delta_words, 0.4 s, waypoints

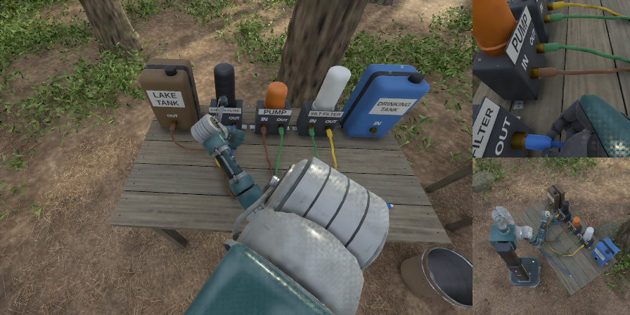R -15 591 527, -13 69 71, 92 35 -17, 0, tips 12 38 123, 15 62 125, 7 45 63, -10 43 56, -22 41 51. Base. Head -53 56. Camera 1461, 0 83 56, 100 0 0

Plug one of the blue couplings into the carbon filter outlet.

R left 2 up 4 away 21 tipaway 1 close 1t507531484i507466483m500499500r500500500l500500500 B500500500
